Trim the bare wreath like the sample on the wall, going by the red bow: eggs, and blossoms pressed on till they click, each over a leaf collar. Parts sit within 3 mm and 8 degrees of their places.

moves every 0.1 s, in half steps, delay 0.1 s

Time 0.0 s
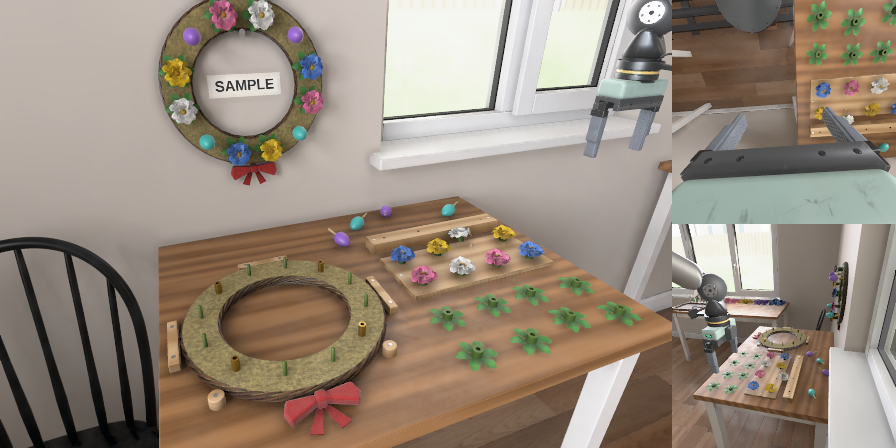C527 R631560435500600500407500464110e688458380

hold
B500501503
B500504512
B500508525
B500512537
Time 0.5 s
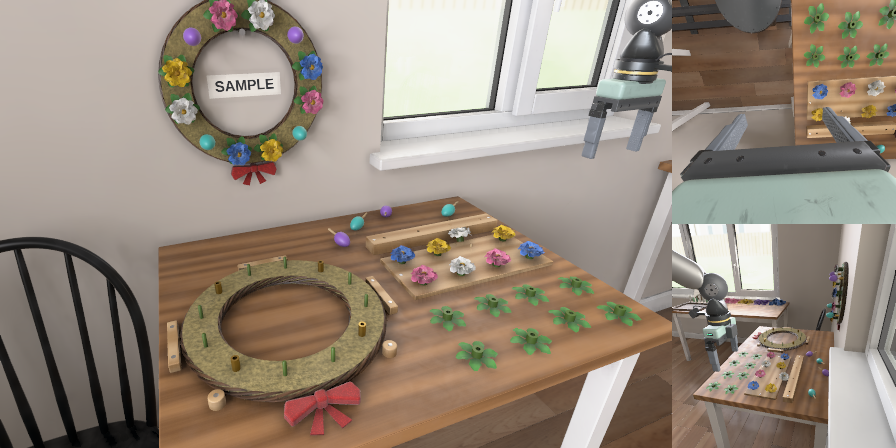C527 R626560431500600500408500460110e685458379

B501516548
B502520557
B502522564
B504524570
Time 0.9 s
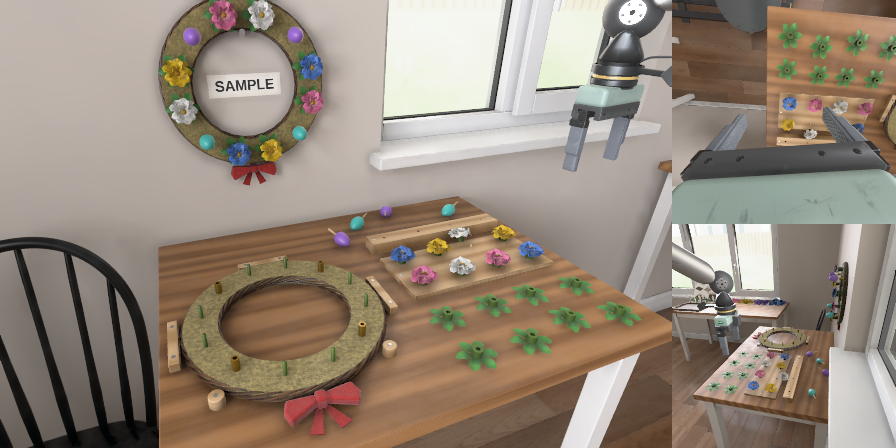C527 R605560412500600500416500445110e672458370

B506525574
B507525575
B508525575
B509524573
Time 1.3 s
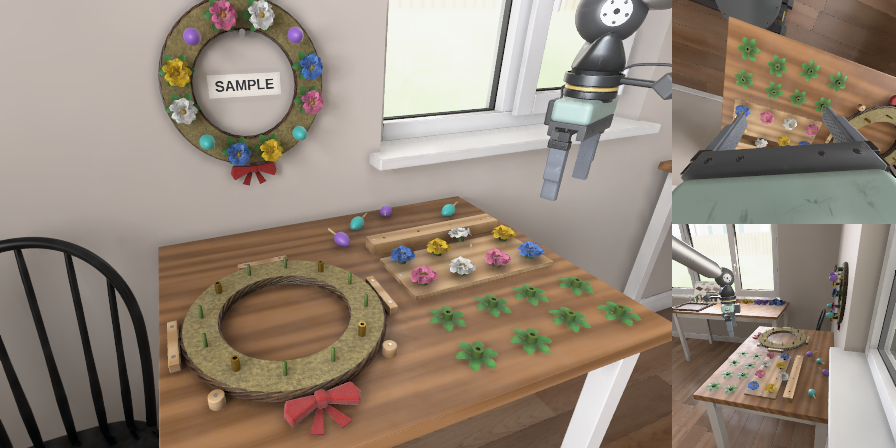C527 R580560383500600500431500428110e656458358

B510521569
B511518563
B510515554
B508513545
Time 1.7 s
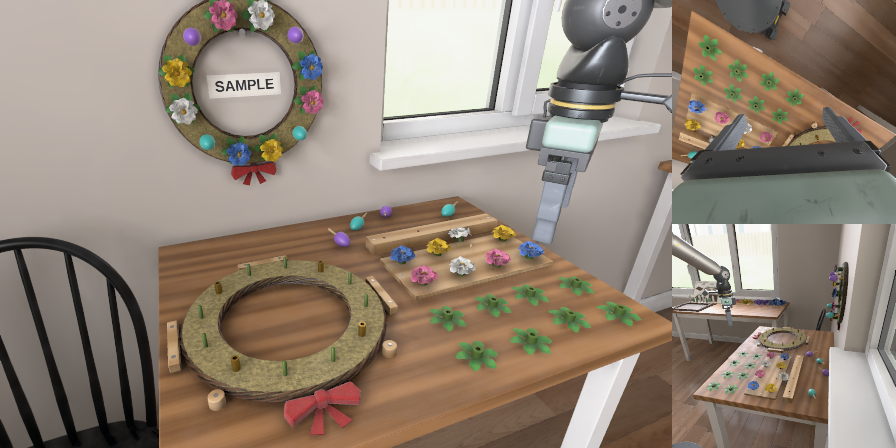C527 R566560360500600500445500417110e646458349

B506509534
B505505522
B502502510
hold
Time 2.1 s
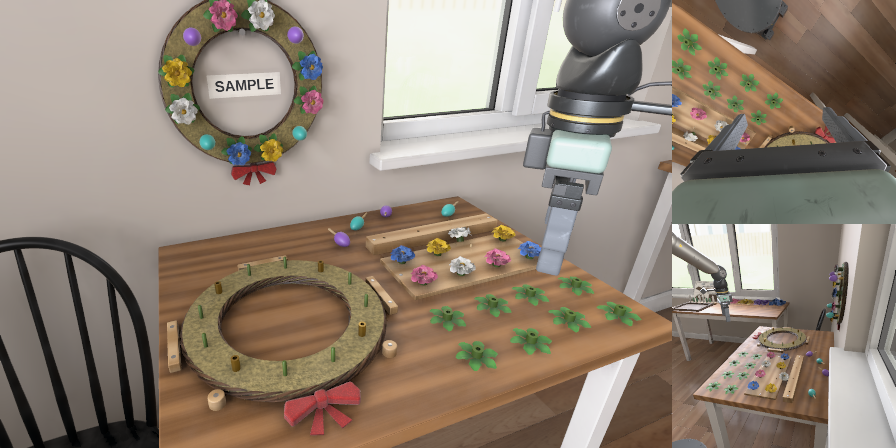C527 R560560347500600500453500412110e639458342

hold
hold
hold
hold
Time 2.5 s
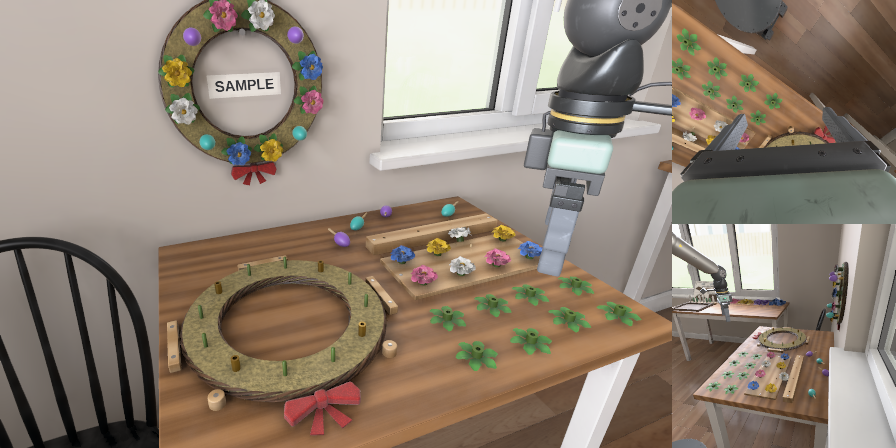C527 R560560347500600500453500412110e639458343

R500506500e500506500
R500520500e500520500
R500536500e500534500
R500546500e498542501
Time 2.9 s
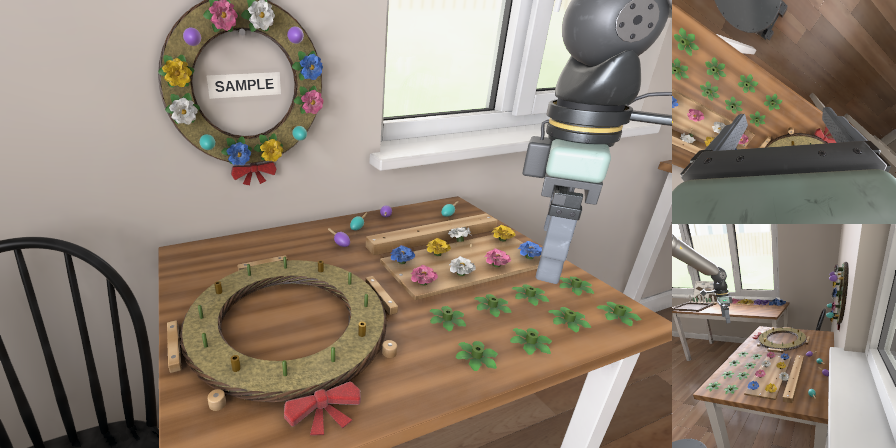C527 R560563347500600500453500412110e639460343

R500550500e496544500
R500548500e497542499
R500542500e500540500
R500538500e501540502
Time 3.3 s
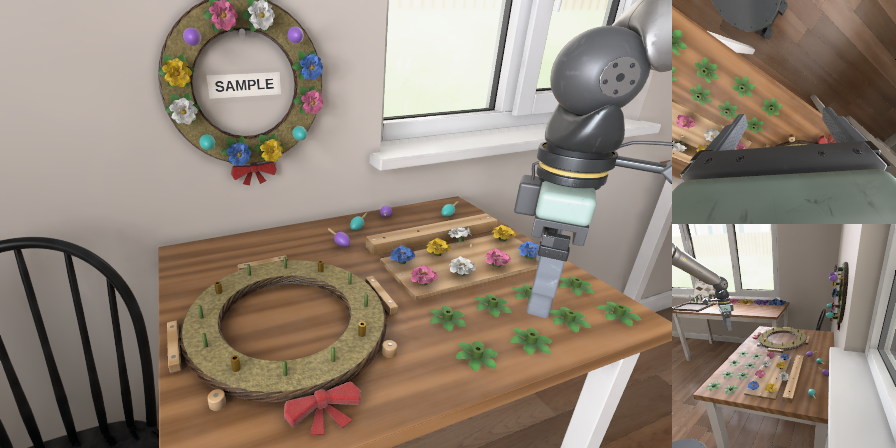C527 R560575347500600500453500412110e638472343

R500538500e500540500
R500540500e500540500
R500534500e502538499
R500524500e506536499
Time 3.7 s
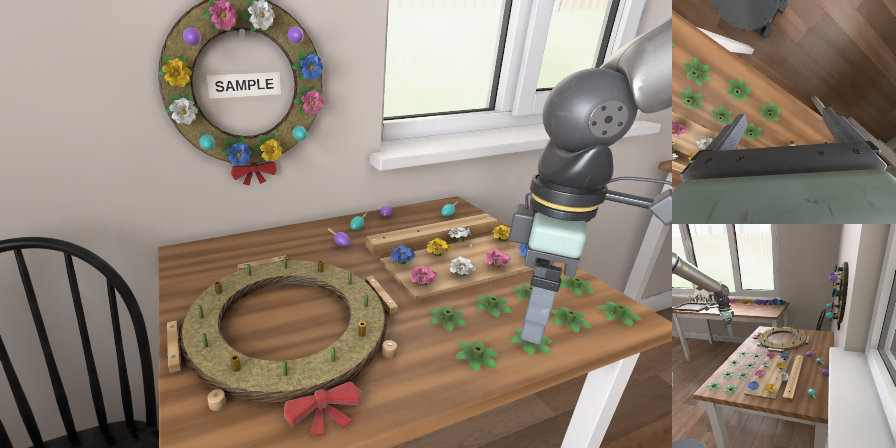C527 R560584347500600500453500412110e639480343

R500508500
hold
hold
hold
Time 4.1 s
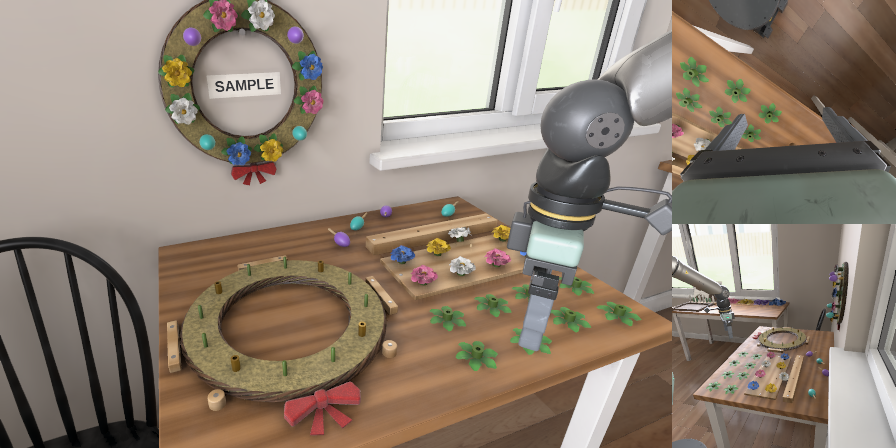C527 R560585347500600500453500412110e640483343

hold
R495506509492506497460
R492512520481514494460
R489516528472524489460
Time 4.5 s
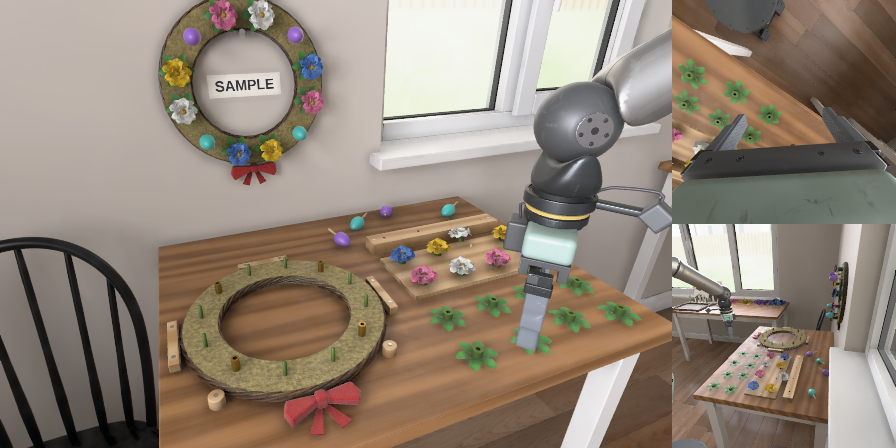C527 R559586349502600493448495415080e637484345

R488516530465530484460
R486518531462532481460
R486518531461532479487
R488516530462532476500
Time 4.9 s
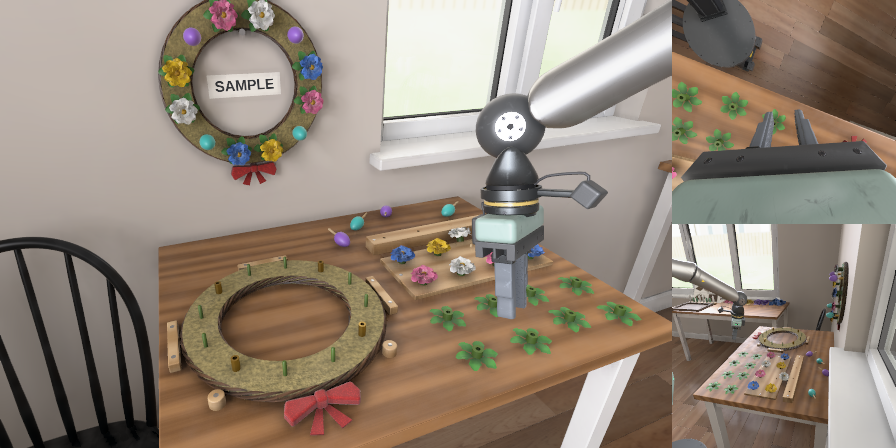C527 R557589355510594468431484430028e629488352

R488516530463530474500
R487518529463528469500
R485518529465526468500
R486520531465524466500
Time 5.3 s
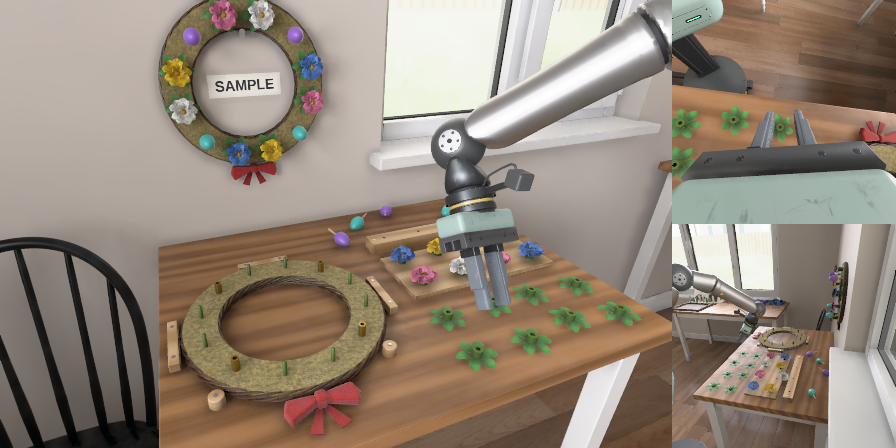C527 R554593362519576437412485455028e615503369

R488522530465524466500
R490530529469520468500
R491534522475514472500
R495536507487508482500
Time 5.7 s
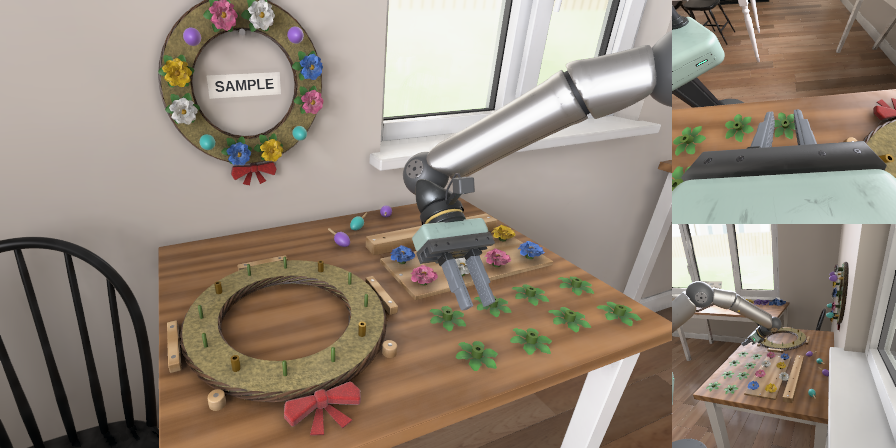C527 R552598368523556420405497470028e608516378

R501532493
R504518489
hold
hold
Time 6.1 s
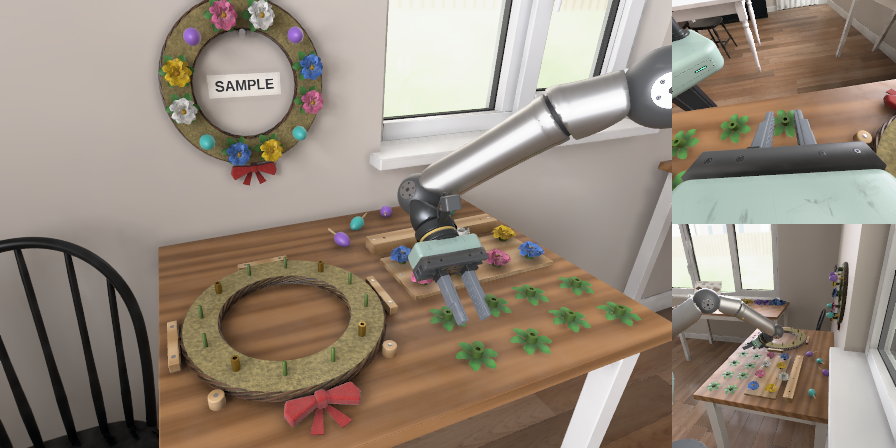C527 R551603367524552418404501472028e604523381

hold
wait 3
R503514492
R504528485
R505534482
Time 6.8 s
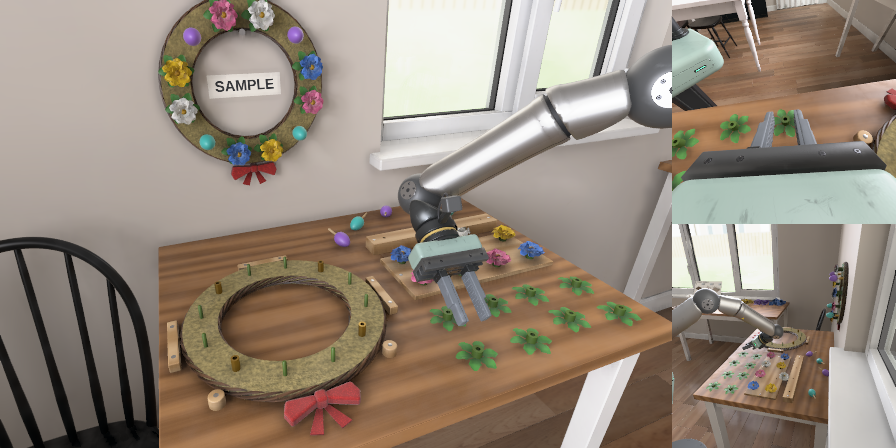C527 R552604367524552418404501472028e604523381

R506532481
R506528484
R503524488
R501514493
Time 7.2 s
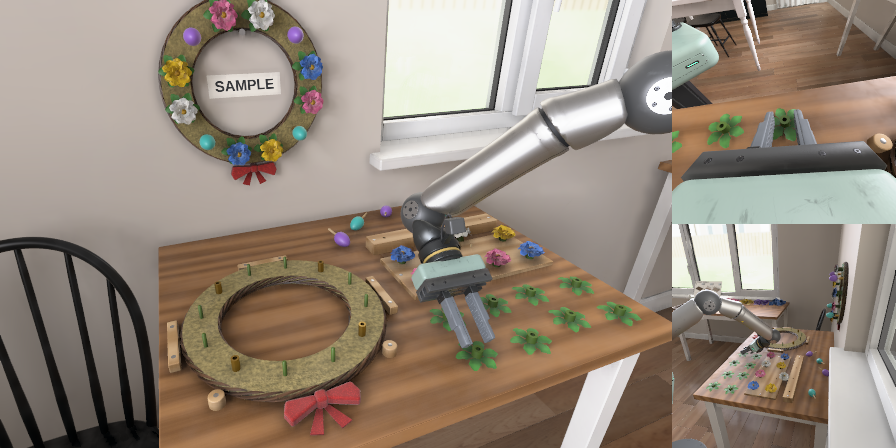C527 R553611363524552418404501472028e603525381

hold
hold
R500500500500500500472
hold
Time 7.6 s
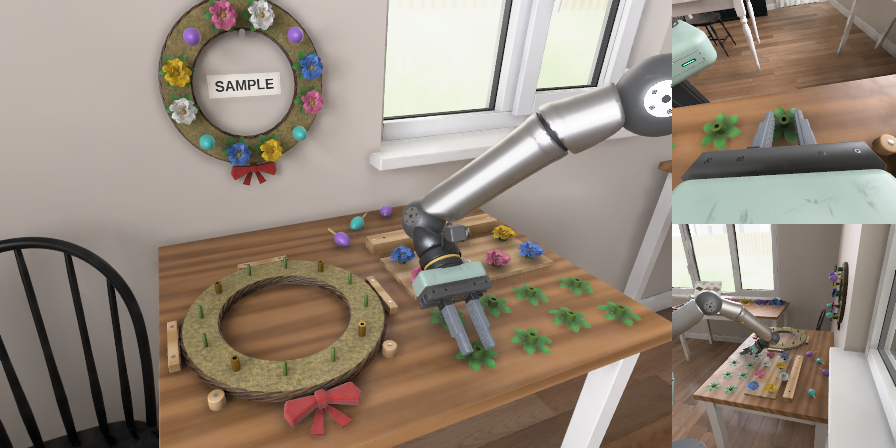C527 R553613362524552418404501472026e602525381

hold
hold
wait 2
R500488500
R498474501
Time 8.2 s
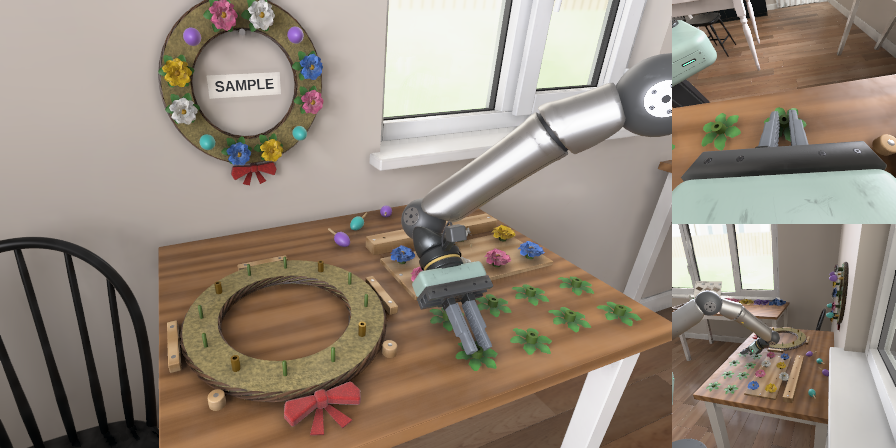C527 R553613362524552418404501472014e602525381

R487460502501502502500
R470454503503508501500
R438454506510524497500
R409460509518540496500
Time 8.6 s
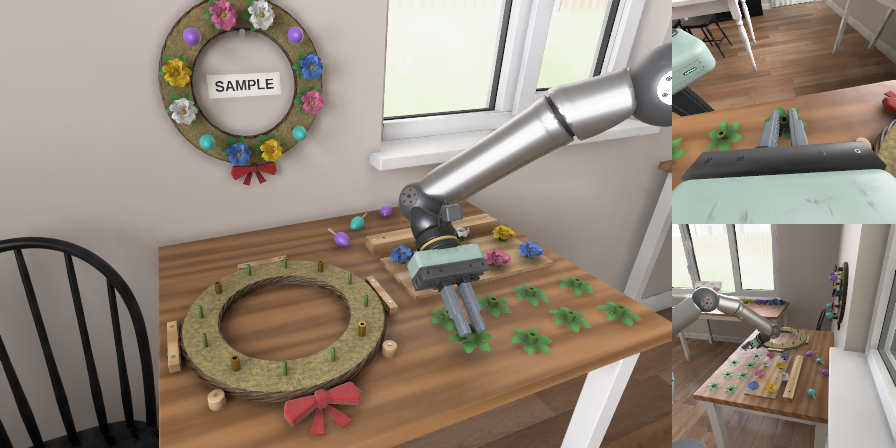C527 R548604363520553418403501477014e604522379

R394468512521550497500
R392476515520554499500
R392484515516556501500
R392488515513558500500
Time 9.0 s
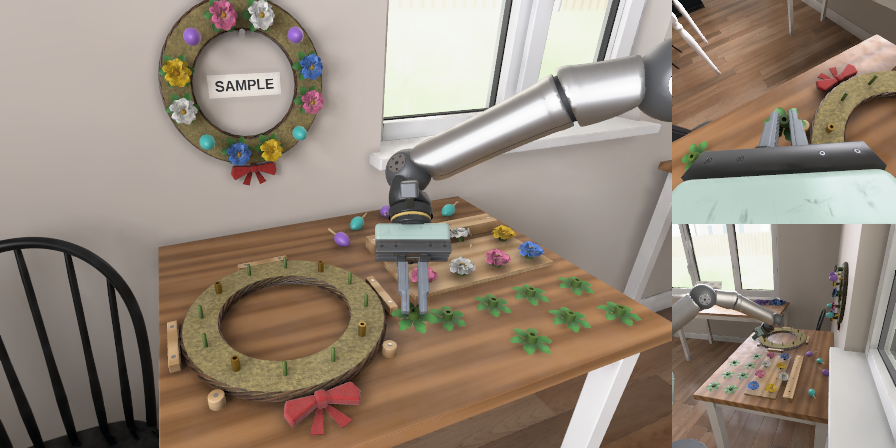C527 R525597366492565424401504514014e603519375

R393490517512558501500
R395492518510558502500
R395494518507560505500
R393494519504560507500
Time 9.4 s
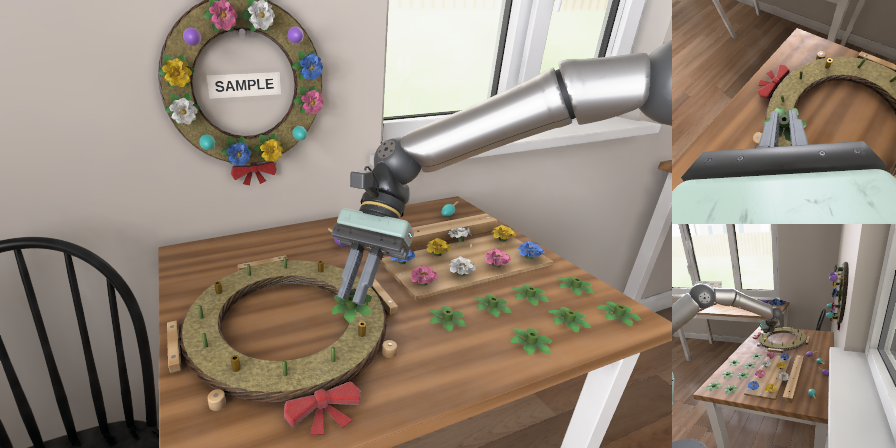C527 R502595369462570439416502554014e601519371

R394496520500560509500
R393498519498560510500
R393498519497558512500
R394500520496558515500
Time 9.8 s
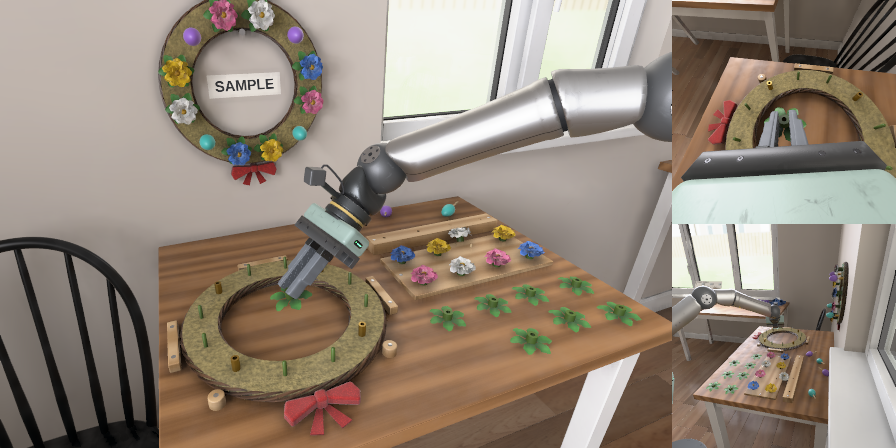C527 R476594374433566465452498588014e595525364

R392502524493558517500
R389504523492554520500
R397512521494546519500
R412516516494536516500
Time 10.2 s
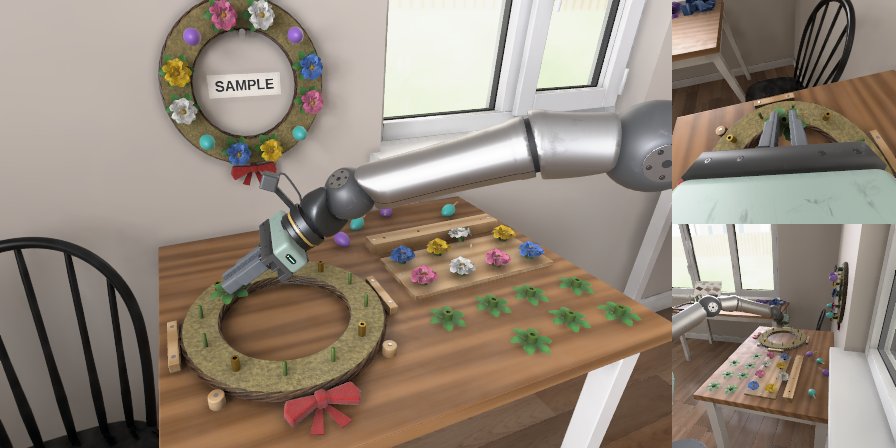C527 R453595379417555491489500599014e585541357

R442522508496520511500
R471528501
R490518503
R497508504
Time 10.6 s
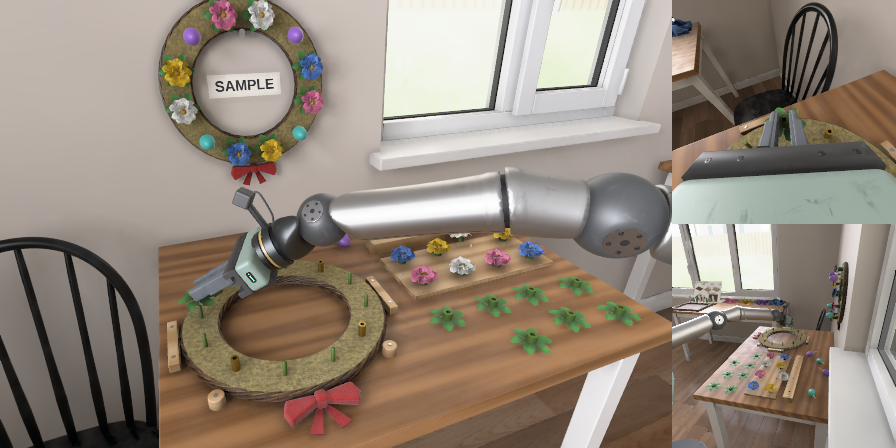C527 R445599380414551498498501600014e581555356

hold
hold
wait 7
R499502503
R498506501
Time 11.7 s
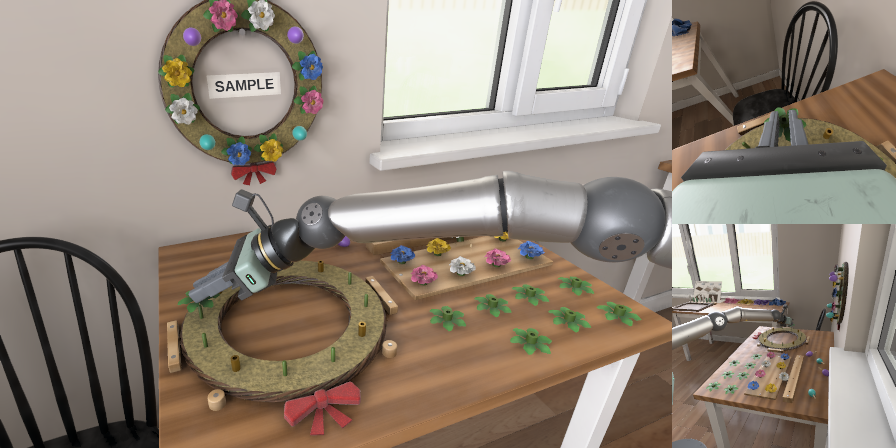C527 R445599380414551498498501600014e581556356

R498510501
R499510498
R500510500
R500510500
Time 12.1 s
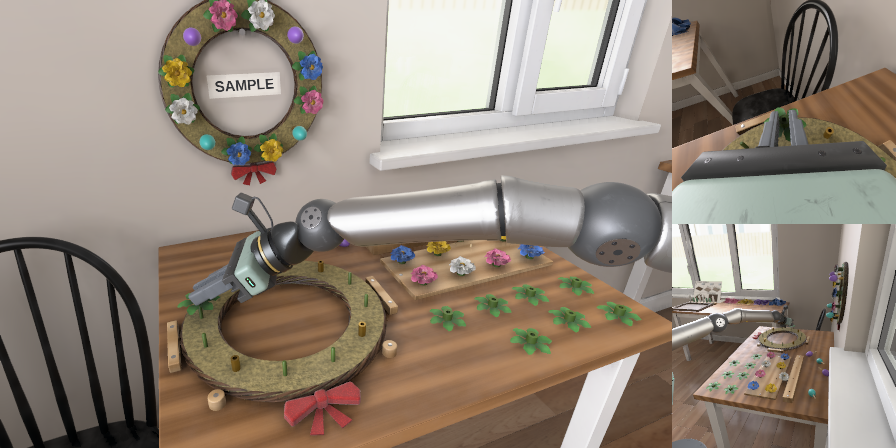C527 R444601380414551498498501600014e581558356

R500512500
R500510500
R500510500
R500510500
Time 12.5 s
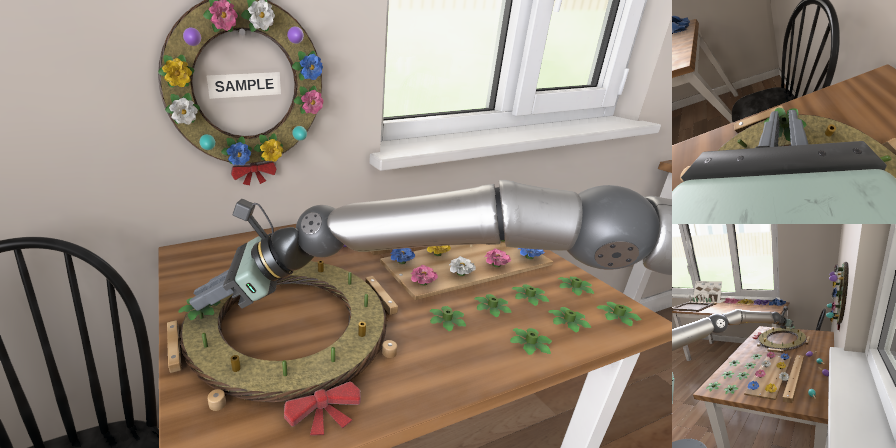C527 R444604380414551498498501600014e581560357

R500510500
R500510500
R500510500
R500510500
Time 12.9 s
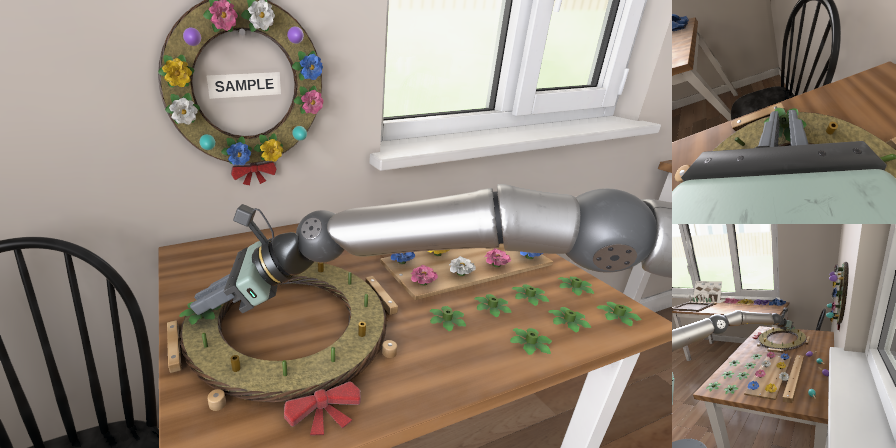C527 R444606380414551498498501600014e581560357

R500510500
R500512500
R500510500
hold
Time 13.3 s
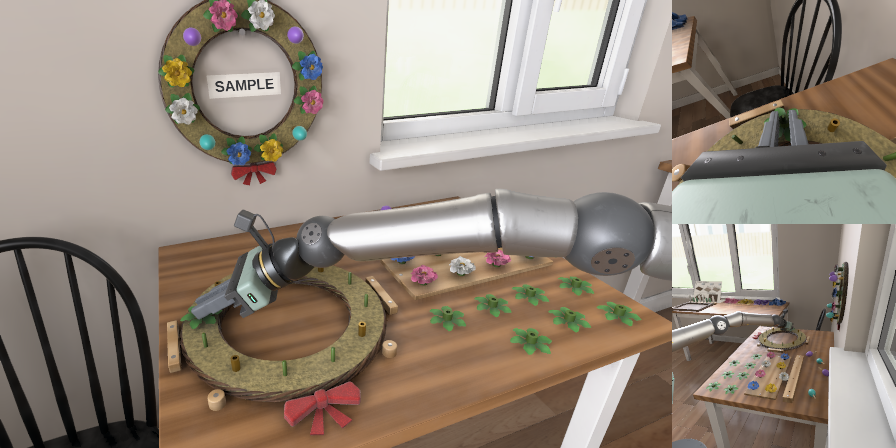C527 R444608380414551498498501600014e580562357

R500500500500500500512
hold
R500500500
hold
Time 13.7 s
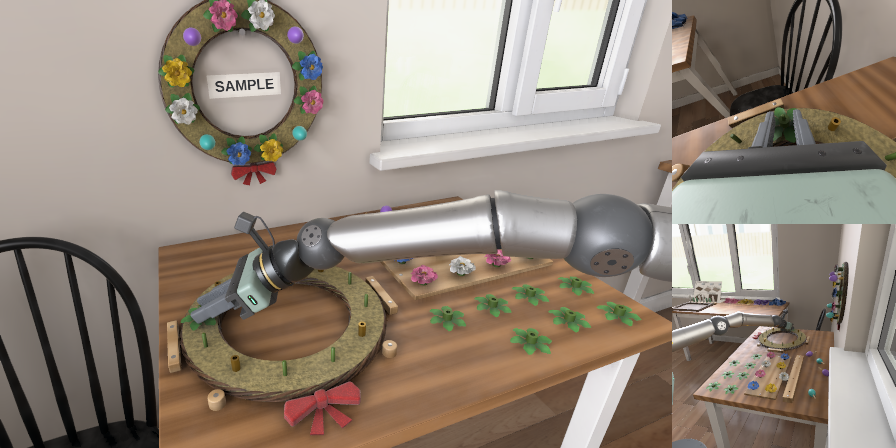C527 R444608380414551498498501600026e580562357

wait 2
R507484501
R519470502500500500503
R536466505501498497500
R553474508500492496500
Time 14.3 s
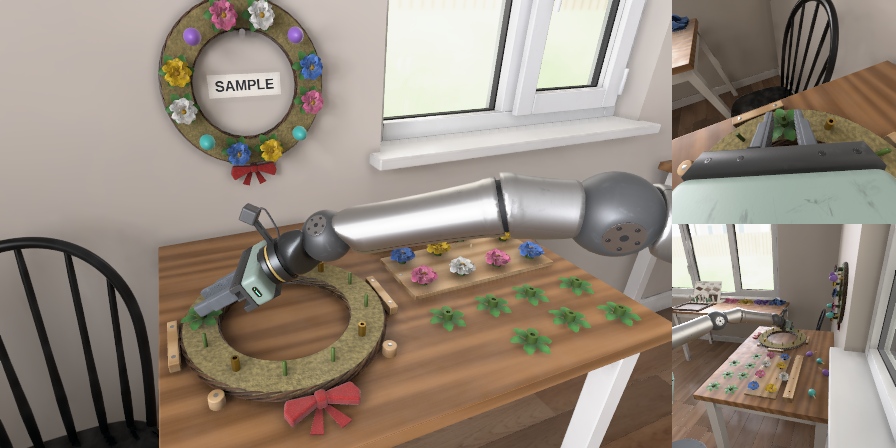C527 R447604380414551498498501600029e581555357

R579478511502484495500e544392541
R599484512503474492500e556396551
R610488511503468492500
R613490512503466492500
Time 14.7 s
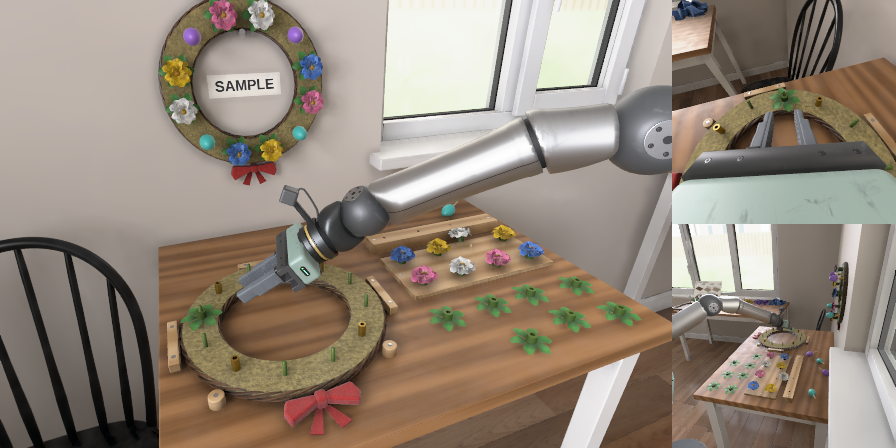C527 R465600382417555487484499599029e591532365

R614492511503464492500
R615494513503462492500
R615498513501462493500
R615498513501460493500
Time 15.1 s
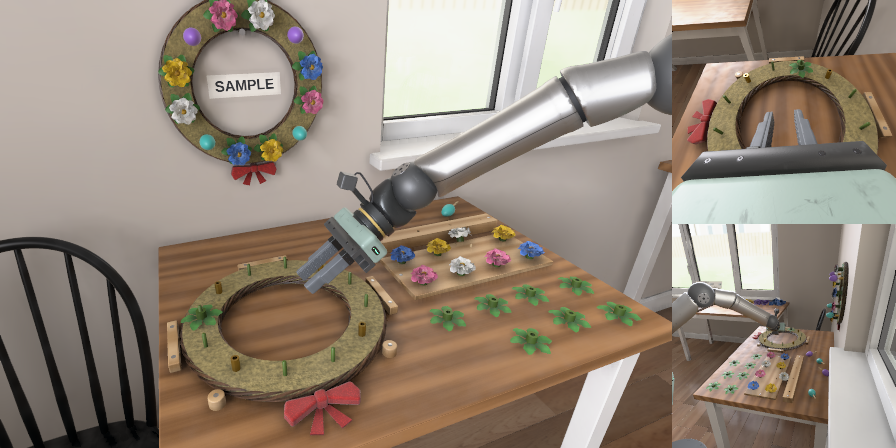C527 R494598385428559465455498589029e607515376

R616498515500460496500
R616498515498462496500
R616498515498462496500
R616500515499462498500
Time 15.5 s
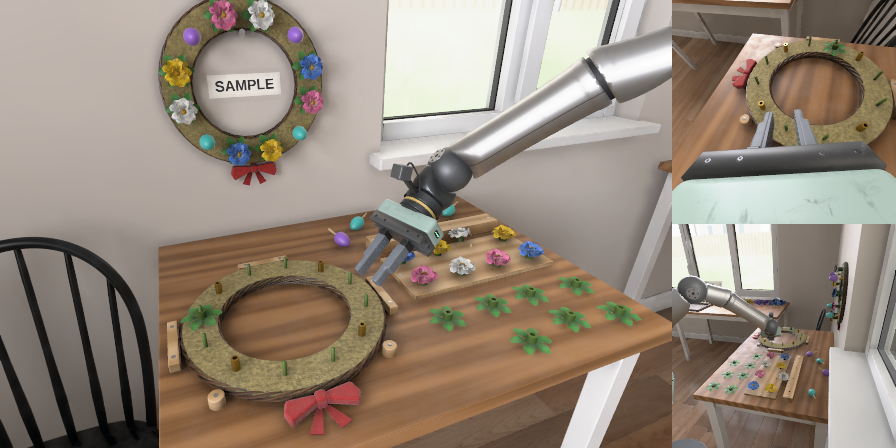C527 R519597387442561446432499573029e617509382

R619504515497462499500
R615506513496466500500
R601512511496472500500
R583516506497480499500
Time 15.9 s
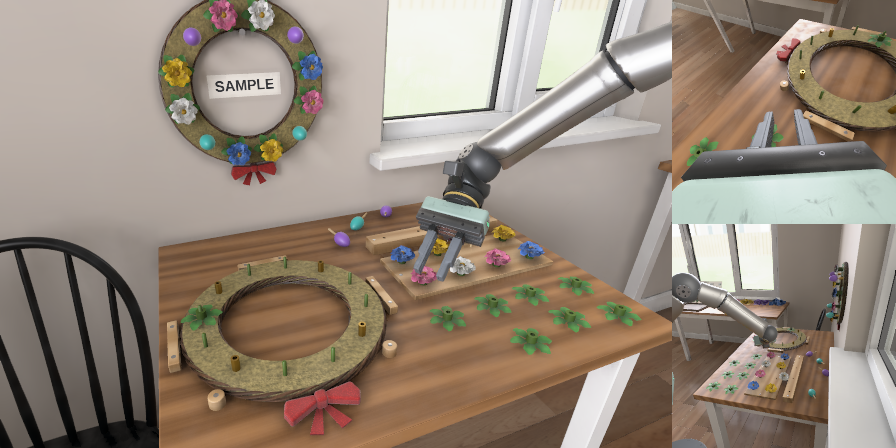C527 R541598389454559434417499556029e624506386

R547524500499488498500
R514528493499496498500
R499520494
R499508498
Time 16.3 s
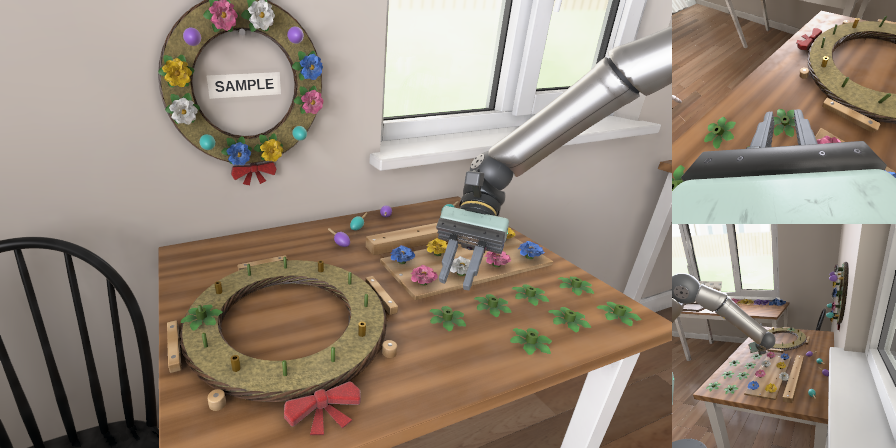C527 R549603388460559430413500550029e626507389

hold
R500500500
hold
hold
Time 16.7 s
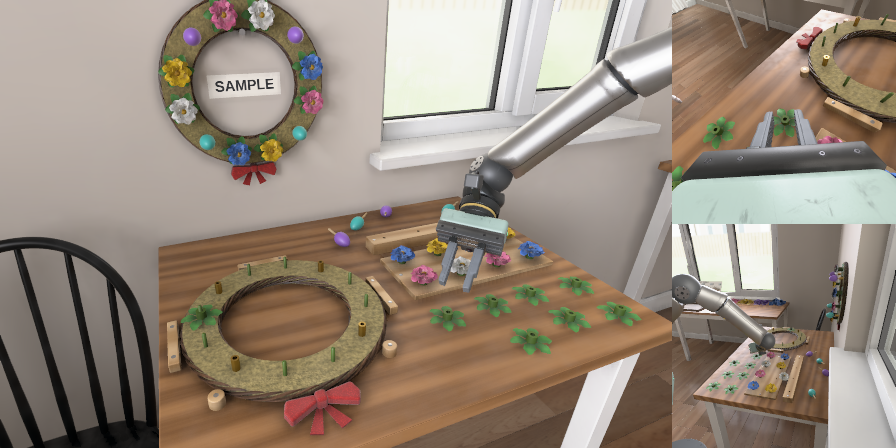C527 R549603388460559430413500550029e626507389

hold
R497516495
R495530489
R493536486
R492534484
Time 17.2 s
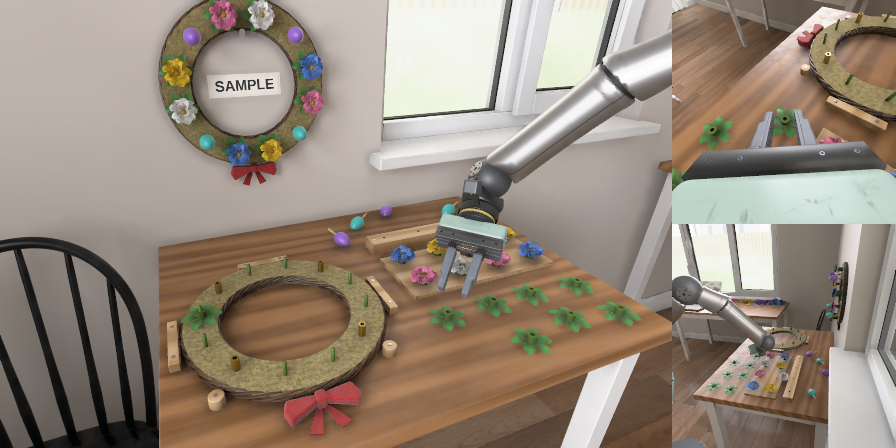C527 R548607386460559430413500550029e624509390

R491532487
R495526489
R497514495
hold
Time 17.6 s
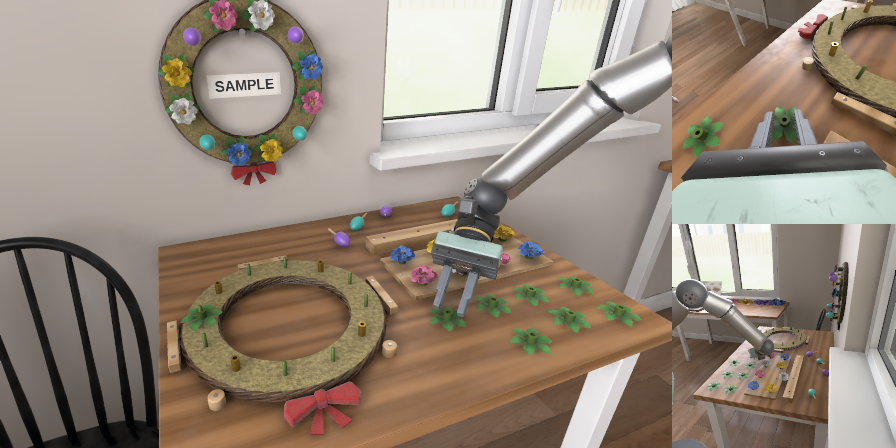C527 R547613384460559430413500550029e621512391

hold
R500500500500500500471
hold
hold
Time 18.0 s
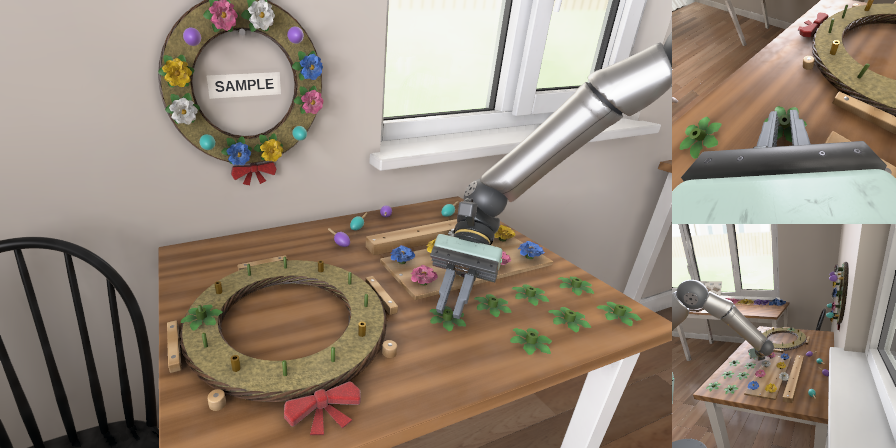C527 R546613383460559430413500550015e621512391

hold
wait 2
R500486500
R498472501
R492456502
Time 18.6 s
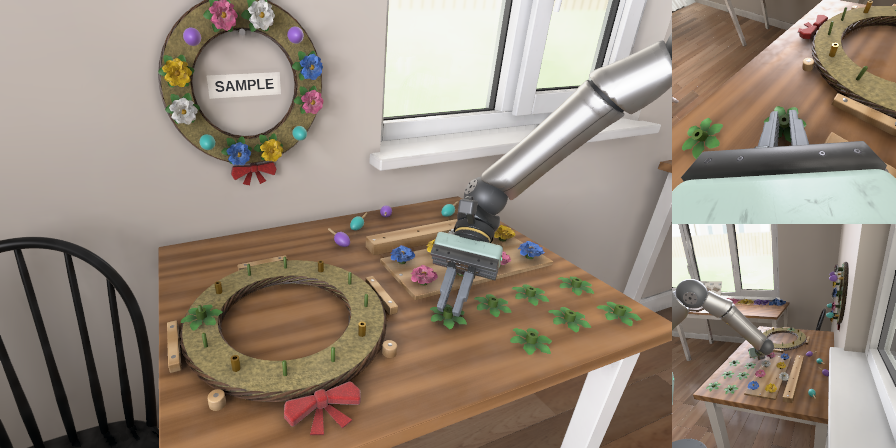C527 R546611383460559430413500550015e622512390

R478446506502504499500
R449438514503516496500
R417436522505530496500
R396446529506540495500
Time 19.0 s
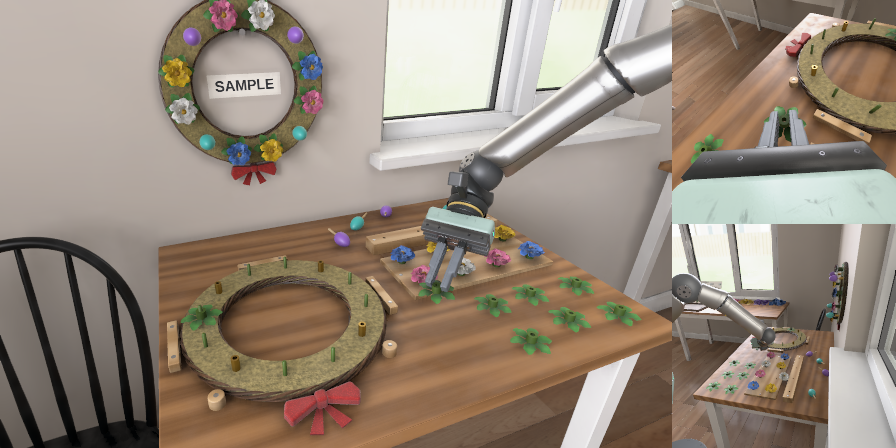C527 R538599386455561435418501557015e623507386

R386458531506546495500
R379472535506552495500
R376480538505554497500
R376486538504554500500
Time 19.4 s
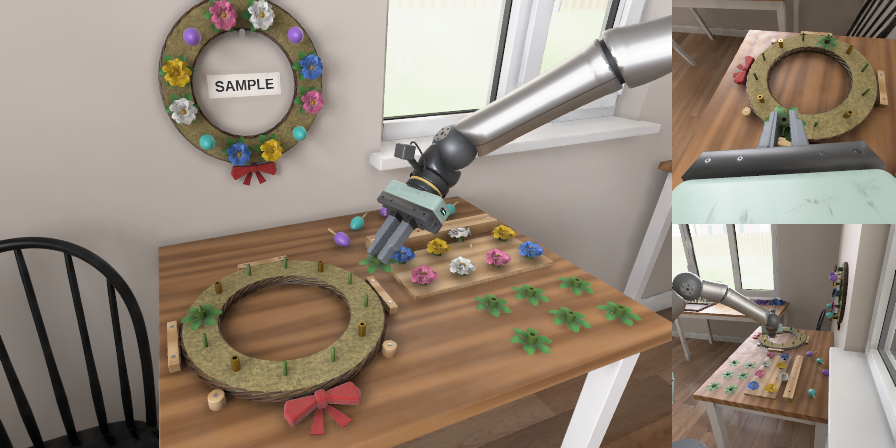C527 R513591393439566456443502582015e618507379

R377492540504556503500
R377498540503556505500
R379504539501554506500
R379510539500552509500
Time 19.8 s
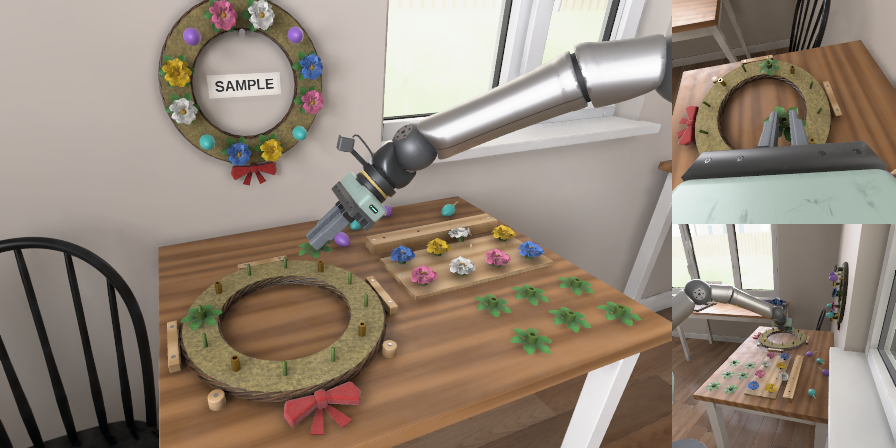C527 R483589403425565488485500599015e602518371

R382516537501548511500
R396528533501538511500
R417538525500526509500
R449542514501514506500
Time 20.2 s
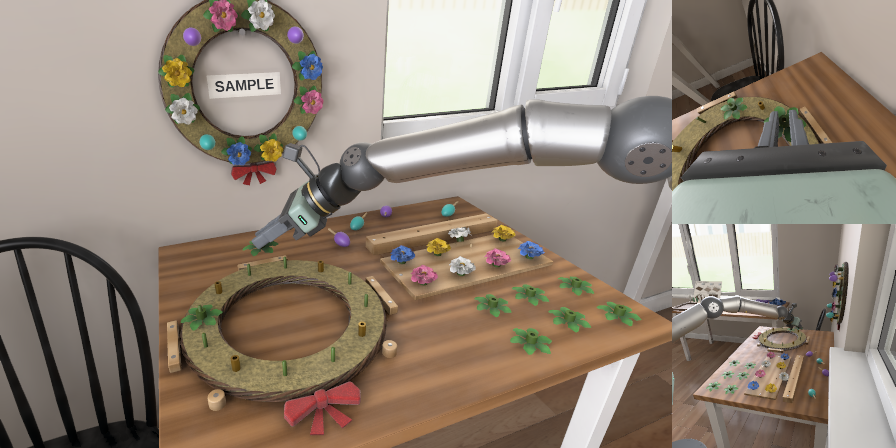C527 R463593410421561508511500599015e590535365

R478540504
R495524503501502502500
hold
hold
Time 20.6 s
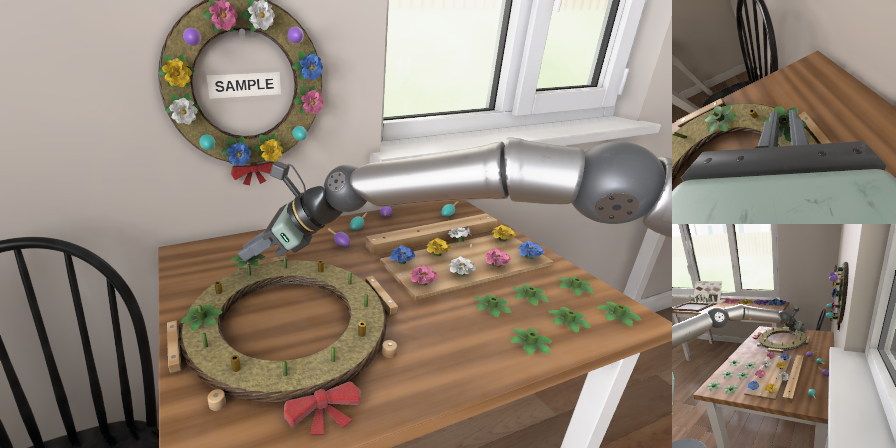C527 R458600411420559512515500599015e585548365

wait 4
R500502500
R500508500
R500510500
R500512500
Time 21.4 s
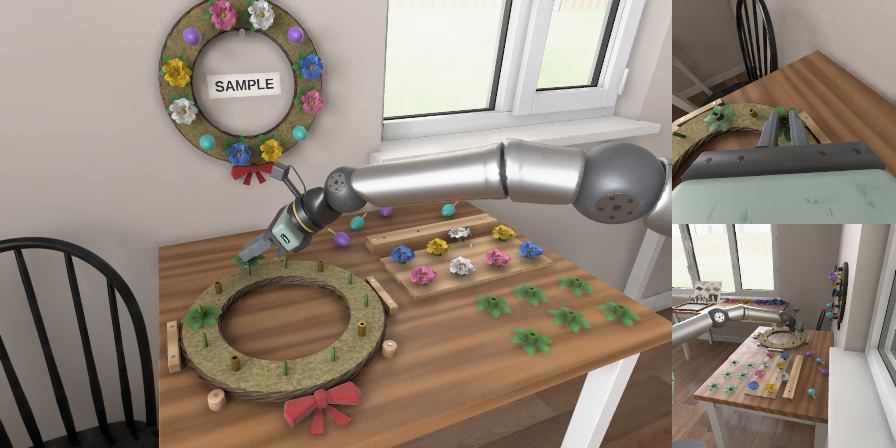C527 R458601411420559512515500599015e585549365

R500512500
R500512500
R500512500
R500512500
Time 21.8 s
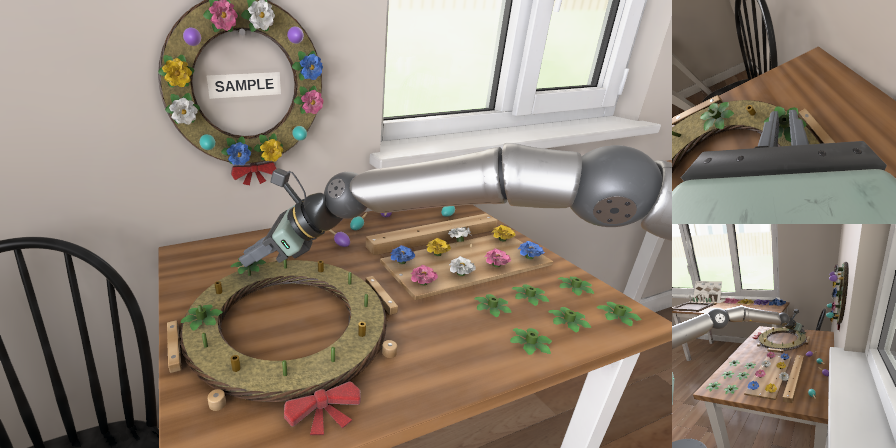C527 R458603411420559512515500599015e585550366

R500510500
R500510500
R500512500
R500510500
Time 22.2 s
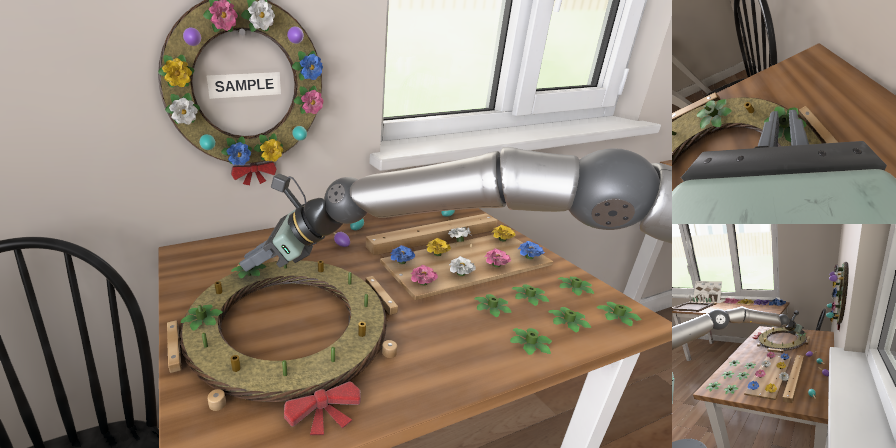C527 R458606411420559512515500599015e585551366

R501510502
R501512502
R500510500
hold
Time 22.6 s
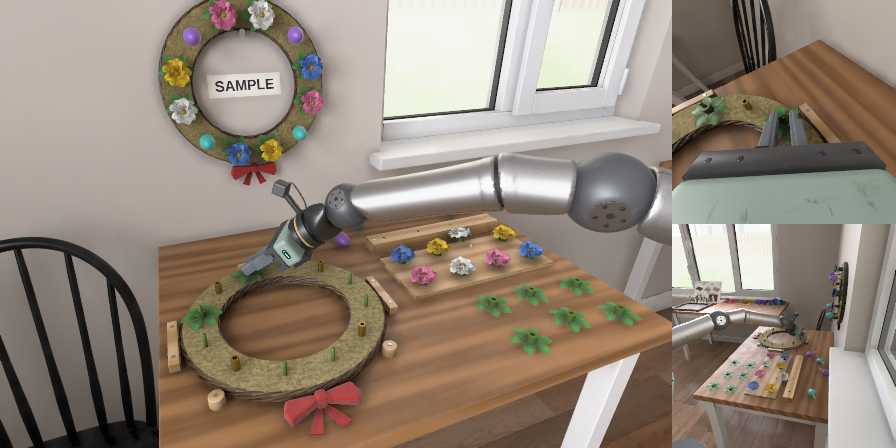C527 R458608411420559512515500599015e585552366

R500502500500500500513
R500500500
hold
hold
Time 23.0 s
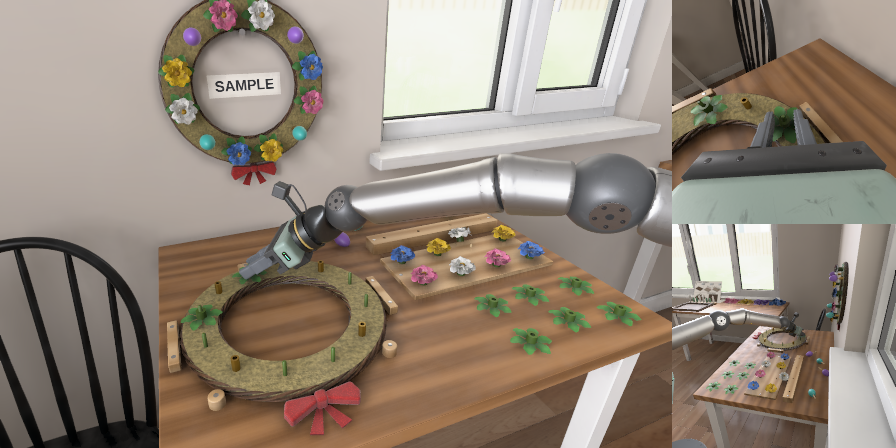C527 R458608411420559512515500599028e585552366

hold
hold
R509484500
R519468497
R533458495499498498500
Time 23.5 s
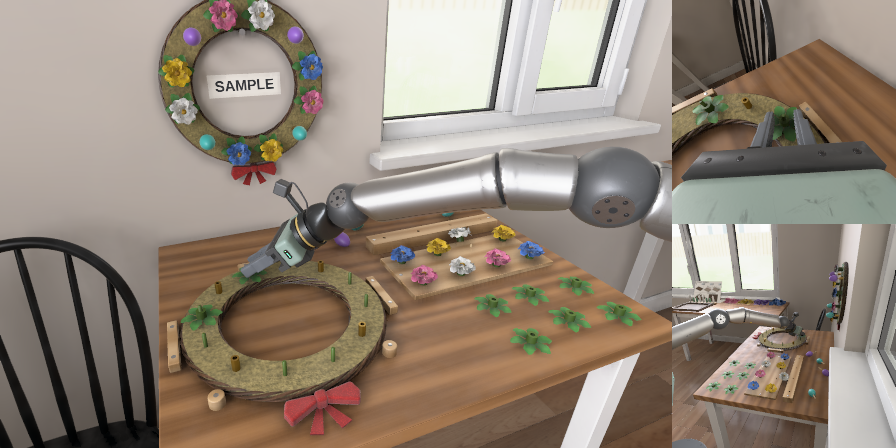C527 R460605411420559512515500599028e586547366

R551462491502492495500
R578468482504478489500
R600474473504464485500e560398522
R612482470503454483500
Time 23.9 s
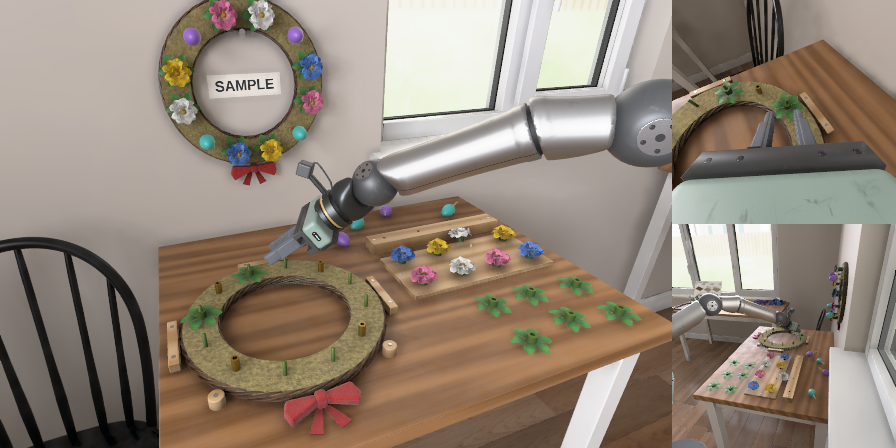C527 R473599408422563504504498600028e592531368

R615488466505446482500
R617492467503444483500
R617494467500444487500
R616496468498442487500
